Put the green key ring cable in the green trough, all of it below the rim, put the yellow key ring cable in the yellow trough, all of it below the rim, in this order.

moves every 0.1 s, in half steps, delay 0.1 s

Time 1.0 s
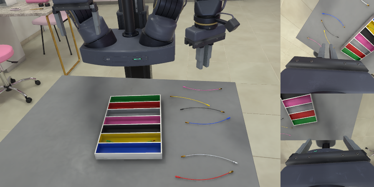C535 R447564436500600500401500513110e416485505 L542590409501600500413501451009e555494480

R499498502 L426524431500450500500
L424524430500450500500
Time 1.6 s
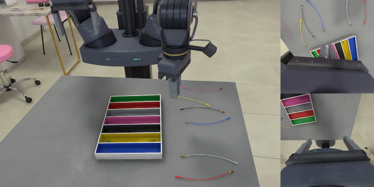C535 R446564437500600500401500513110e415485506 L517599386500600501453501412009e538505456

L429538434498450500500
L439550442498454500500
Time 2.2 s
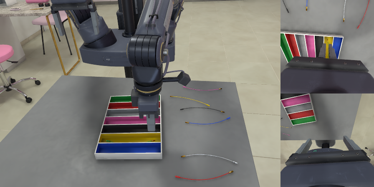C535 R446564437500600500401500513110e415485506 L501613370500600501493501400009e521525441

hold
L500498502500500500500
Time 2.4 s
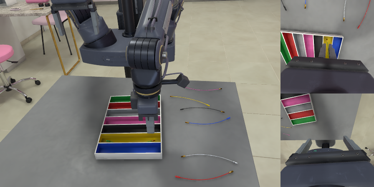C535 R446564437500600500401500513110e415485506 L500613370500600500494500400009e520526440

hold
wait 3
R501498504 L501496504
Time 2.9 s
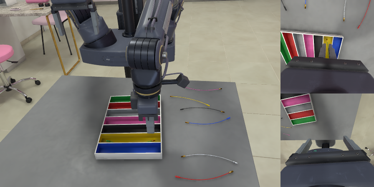C535 R446564437500600500401500513110e415485506 L500613370500600500494500400009e520526440

hold
hold
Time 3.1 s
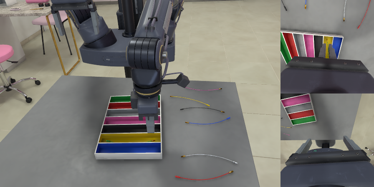C535 R446564437500600500401500513110e415485506 L500613370500600500494500400009e520526441

hold
L494514499
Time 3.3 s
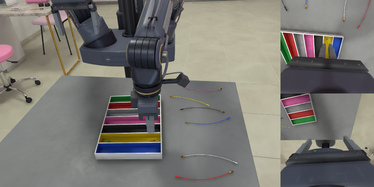C535 R446564437500600500401500513110e415485506 L500613370500600500494500400009e520525441

L489528498
L487536499
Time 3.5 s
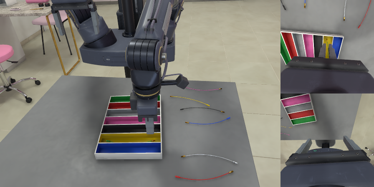C535 R446564437500600500401500513110e415485506 L500614370500600500494500400009e520526440

L488534501500498500500
L490528502498486500500
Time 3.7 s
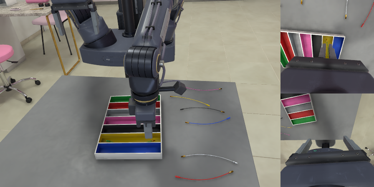C535 R446564437500600500401500513110e415485506 L498619370500600501494501400009e519529439

L492522502498474500500
L496514501500472500500
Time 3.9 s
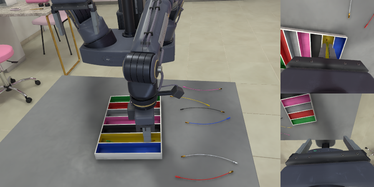C535 R446564437500600500401500513110e415485506 L497622370500600500501500400009e518530438

L500512502500474500500
L500512502500484500500
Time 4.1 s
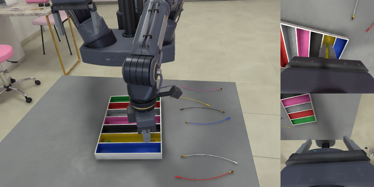C535 R446564437500600500401500513110e415485506 L497624370500600500511500401009e517531438

L500510502
hold
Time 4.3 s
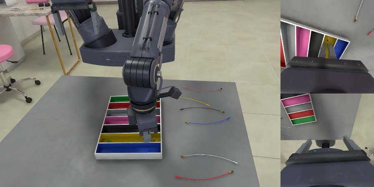C535 R446564437500600500401500513110e415485506 L497625370500600500516500401009e516532438

hold
hold
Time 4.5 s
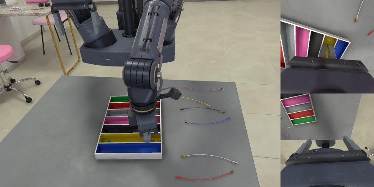C535 R446564437500600500401500513110e415485506 L497626370500600500516500401009e516532438

L500498502500500500491
L500500502
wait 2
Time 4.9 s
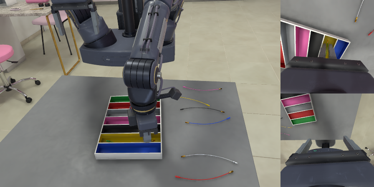C535 R446564437500600500401500513110e415485506 L497626370500600500516500401009e516533438

hold
hold
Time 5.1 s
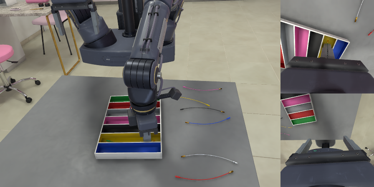C535 R446564437500600500401500513110e415485506 L497626370500600500516500401001e516533438

hold
L501490504
L501472504
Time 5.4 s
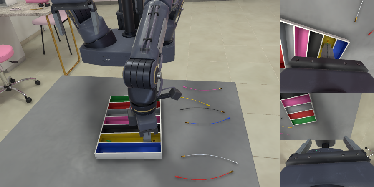C535 R446564437500600500401500513110e415485506 L497626370500600500516500401000e516533438

L500448502
R499498504 L500430502
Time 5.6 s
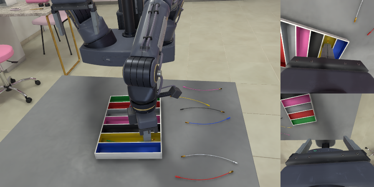C535 R446564437500600500401500513110e415485506 L497624370500600501516501401000e517531438

L499412502
L499400506e511462520
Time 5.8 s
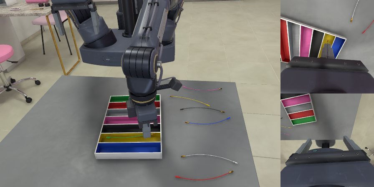C535 R446564437500600500401500513110e415485506 L497618370500600500516500401000e517528440

L501414531
L502440563
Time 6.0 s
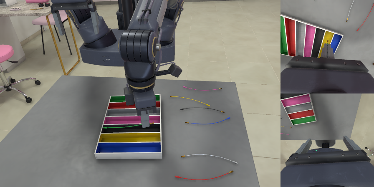C535 R446564437500600500401500513110e415485506 L497605370500600500516500401000e518523442

L503466590
L503490602
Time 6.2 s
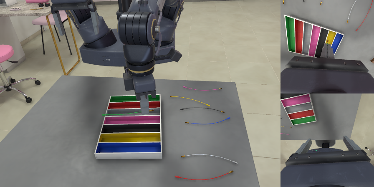C535 R446564437500600500401500513110e415485506 L497599376500600500516500401000e520515447

L503504608500498500500
L502508604
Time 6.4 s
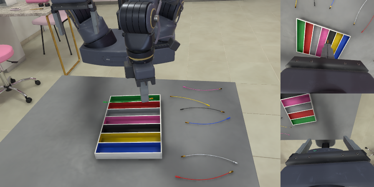C535 R446564437500600500401500513110e415485506 L497597384500600500516500401000e522506455

L504506604
L503506600
